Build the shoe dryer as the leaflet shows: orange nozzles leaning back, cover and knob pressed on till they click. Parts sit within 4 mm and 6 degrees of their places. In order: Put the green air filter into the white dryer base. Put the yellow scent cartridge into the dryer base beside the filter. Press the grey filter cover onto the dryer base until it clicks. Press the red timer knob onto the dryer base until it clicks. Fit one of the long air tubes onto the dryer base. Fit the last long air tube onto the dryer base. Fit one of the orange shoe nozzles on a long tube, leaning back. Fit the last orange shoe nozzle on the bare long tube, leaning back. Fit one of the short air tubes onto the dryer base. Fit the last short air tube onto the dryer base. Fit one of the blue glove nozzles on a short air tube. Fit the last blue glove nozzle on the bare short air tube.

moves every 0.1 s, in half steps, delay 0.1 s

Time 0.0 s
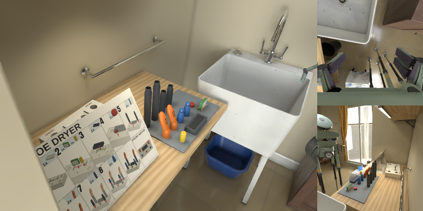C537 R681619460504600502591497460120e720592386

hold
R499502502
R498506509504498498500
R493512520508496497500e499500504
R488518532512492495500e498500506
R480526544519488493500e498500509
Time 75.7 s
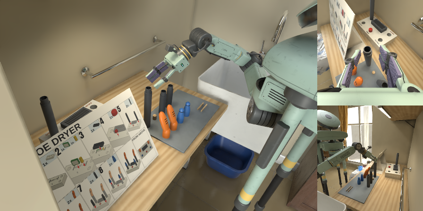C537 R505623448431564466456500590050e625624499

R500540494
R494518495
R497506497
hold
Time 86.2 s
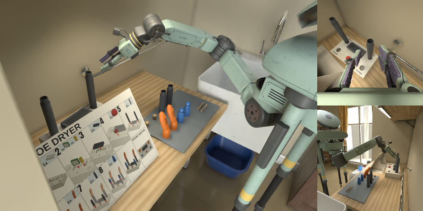C537 R452603455424564491488500599047e576596493

R498464499
R500484500
hold
R499500502
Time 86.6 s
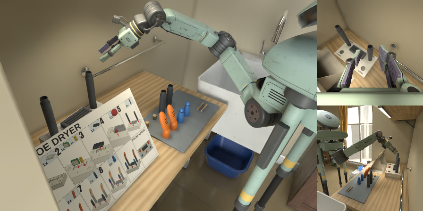C537 R452596455424565491488500599047e575594492

hold
B498501501
B491504508
B478511520
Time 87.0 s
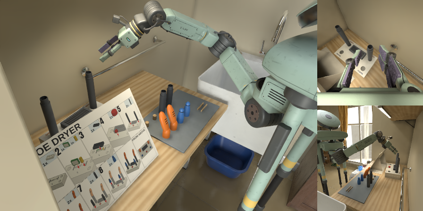C537 R452596454424565491488500599047e574594490

B465517531
B459519536
B465516531
B478510520
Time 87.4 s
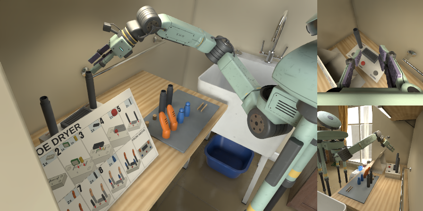C537 R448596422425565484479500598047e566594468

hold
B500500501
B501500500
B498501502
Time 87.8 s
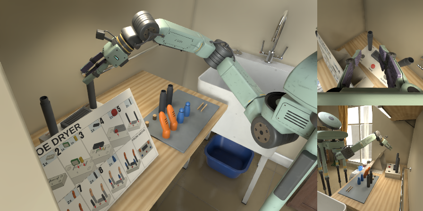C537 R447597415426565483477500597047e565594464

B496502503
B495502504
B495503504
B494503505
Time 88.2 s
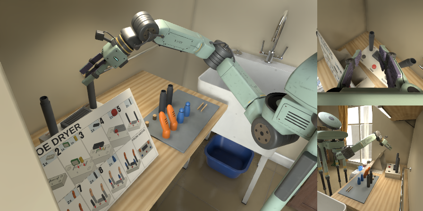C537 R447596411426565482476500597047e564594462

B493504506
B493503507
B493504507
B492504508
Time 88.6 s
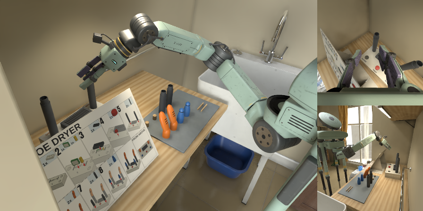C537 R446596405426565480474500597047e563594457

B491505508
B490504508
B490505508
B490505509
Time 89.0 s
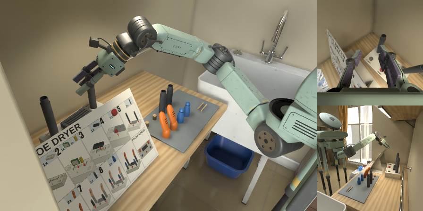C537 R446596396427565479472500596047e561594451

B490505509
B490505510
B490505509
B490505509
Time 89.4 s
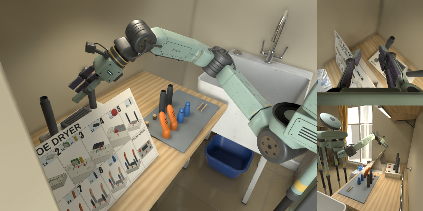C537 R446596386427565477469500595047e560594445

B490505509
B491505509
B491505509
B491504508
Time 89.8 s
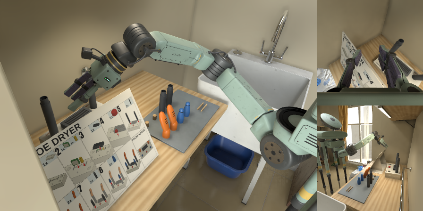C537 R446596377428565475467500594047e558594438

B491504508
B492504507
B492504507
B493504507
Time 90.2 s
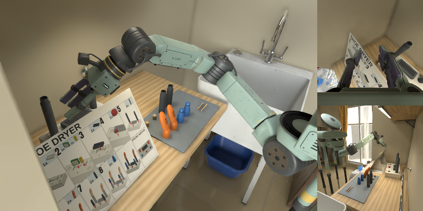C537 R446596369428565473465500594047e557594433

B493503506
B494503505
B495502504
B496502504
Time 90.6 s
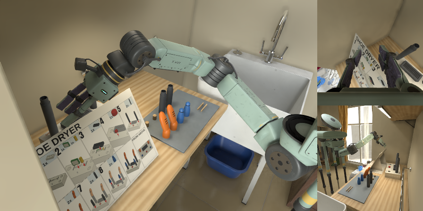C537 R447596363429565472463500593047e556594429

B497502503
B498501502
B498501501
hold
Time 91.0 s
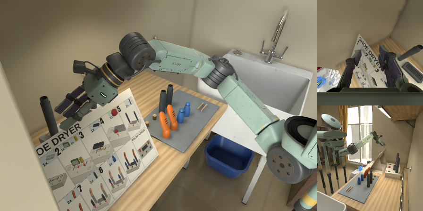C537 R447596360429565472463500593047e556594427

hold
hold
hold
hold
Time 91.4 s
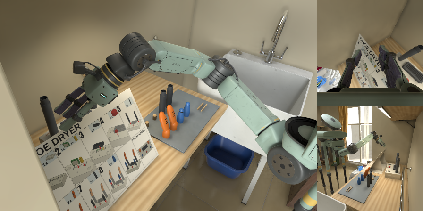C537 R447596360429565472463500593047e556594427

hold
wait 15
R508504509500500500504
R519508521
R535510541500502500500
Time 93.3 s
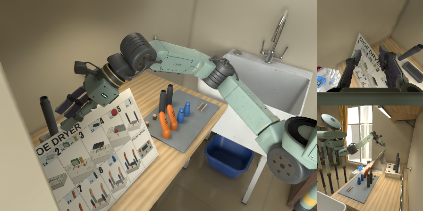C537 R449597362429565472463500593051e558595428

R550510560500504500500
R563508576500506500500
R569506584501508497500
R572506589501510497500
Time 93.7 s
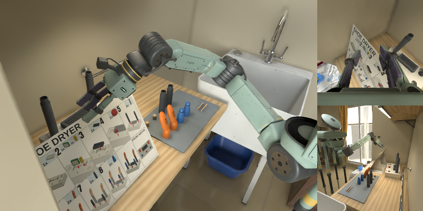C537 R461599376428564475467500594051e573598437

R571510587501512497500
R571514587501514497500
R573518583501516497500
R575526582499520496500e588528520
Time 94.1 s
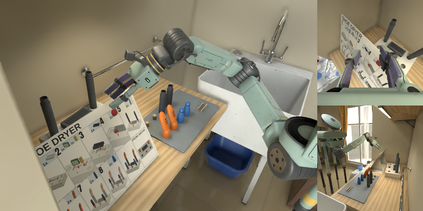C537 R476601394426565482476500597051e591603444

R577532578501522494500e589526514
R576540577501526494500e590526509
R575544572501528494500
R575550568499528496500
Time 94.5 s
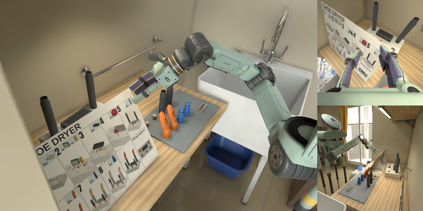C537 R492609410426567496494500600051e611609446

R577554564499530496500
R578558561499534496500
R575562558501536494500
R576568555500536493500
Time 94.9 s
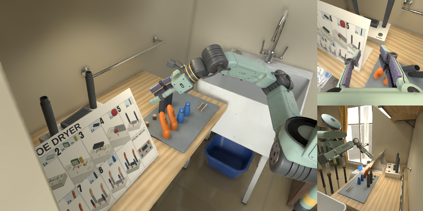C537 R508621423429569513518500598051e630614443

R572570550498536494500
R573576547498538494500
R570576542499538496500
R561570536499534496500
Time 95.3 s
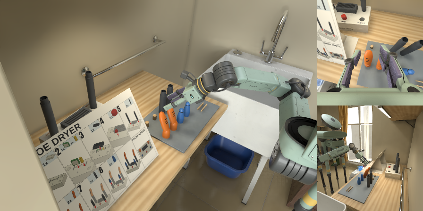C537 R523636432437571530543500590051e645620438

R552564530498530497500
R535548520498522497500
R519532511498512497500
R509516506501506497500
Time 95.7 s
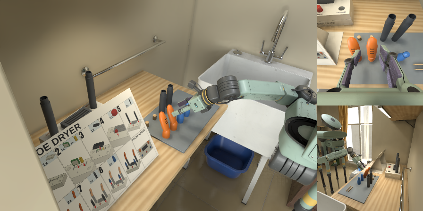C537 R531647437443573539557501582051e651624435

hold
hold
hold
hold
hold
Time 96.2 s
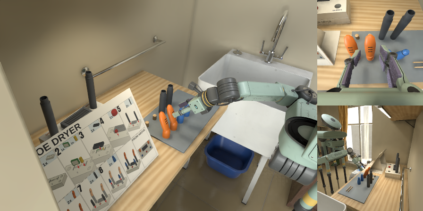C537 R531647437444573540558500582051e651624435

hold
R495506503
R488514508500498500500
R480526513498496501500
R474534518497494499500
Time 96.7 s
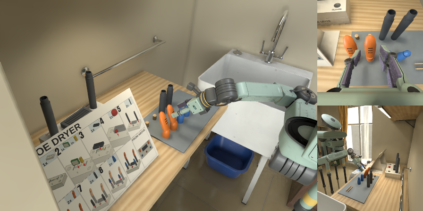C537 R529650439444573539557500582051e649625436

R469540521
R469538521
R477528516
R487518509
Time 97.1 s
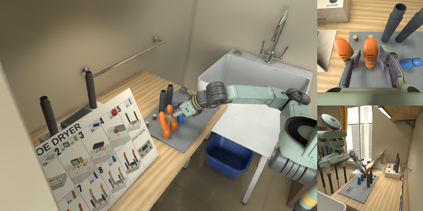C537 R523658443443574537555500583051e645629438

R495510503
hold
hold
R500498500501500502460
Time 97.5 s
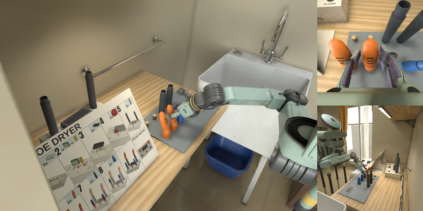C537 R523659443443574537555501583051e644630438

R500500500500500500460
R500500500500500500460
R500500500500500500460
R500500500500500500463
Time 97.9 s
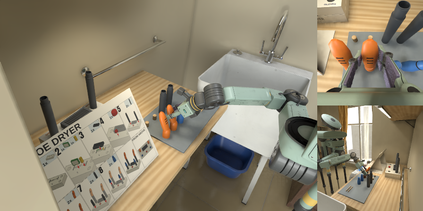C537 R522659443443573537555500583036e644630438

hold
hold
hold
hold
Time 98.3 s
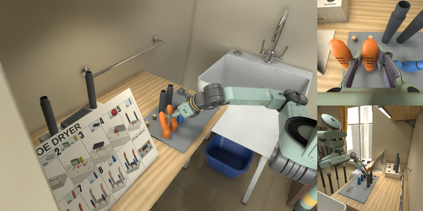C537 R522659443443573537555500583035e644630438

hold
R500488500
R500472500
R496446505501500502500
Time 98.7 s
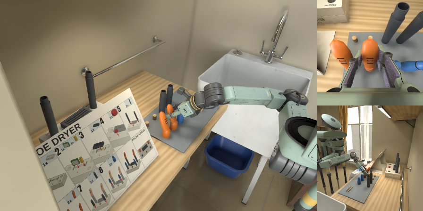C537 R522656443443573537555500583035e644629438

R491426508
R475410520503498505500
R457408526506496508500
R441414530507496510500
